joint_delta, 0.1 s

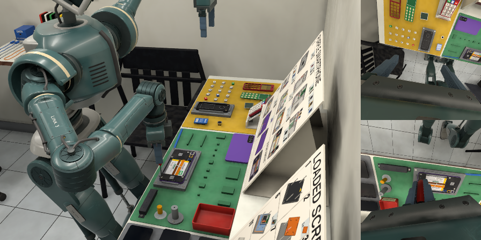R joints 72 48 -78 130 -100 97 60, 331 -152 95, 0 1 -100, -35 94 0, 14. L joints -12 123 30 110 125 -92 32, 365 337 320, 0 0 -100, 0 -100 0, 110. Torso joints 363. Base. Camera 698 -992 759, -28 81 -51, 95 29 -7

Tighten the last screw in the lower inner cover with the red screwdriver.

R498501501498501499781486 L500501501498501499499500 T499 B500500500
